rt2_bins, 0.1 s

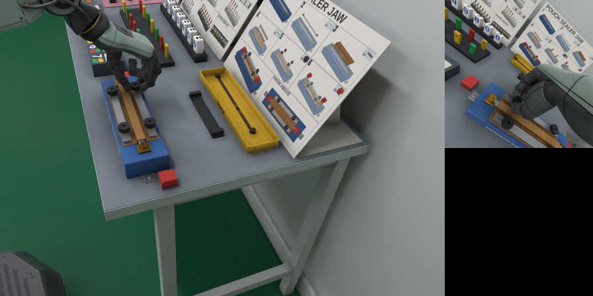R 602 27 877, 0 0 -100, 100 -9 0, 14, tips 20 40 148, 31 72 149, 8 74 149, -13 51 68. Base. Camera 375 -690 1361, 42 60 -68, 86 -51 7

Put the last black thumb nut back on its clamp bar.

0 128 128 128 128 128 107 255 128 130 128 128 128 128 128 128 128 128 128 128 128 128 128
